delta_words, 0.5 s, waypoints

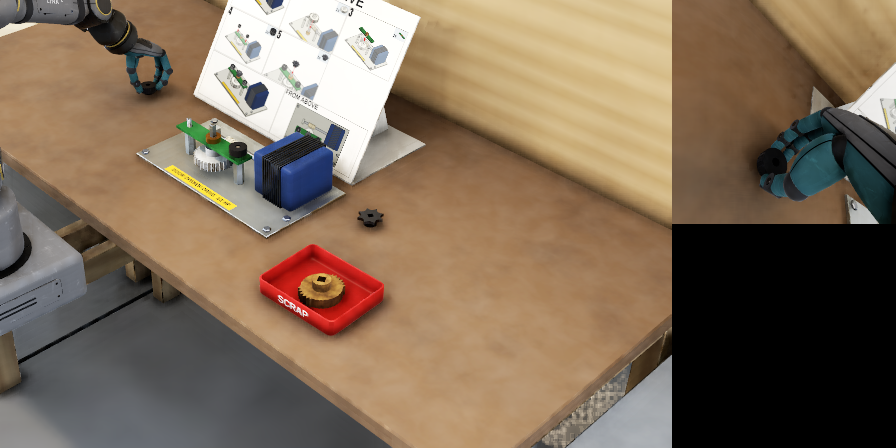R -331 1035 1878, 0 100 0, 84 0 55, 23, tips 12 19 104, 20 56 106, 5 54 105. Base. Camera 1058, 1 58 81, 100 -2 0

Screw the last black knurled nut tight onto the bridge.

R right 5 up 69 near 30 ccw 27 close 15t502514497i499492498m500496498 B500500500
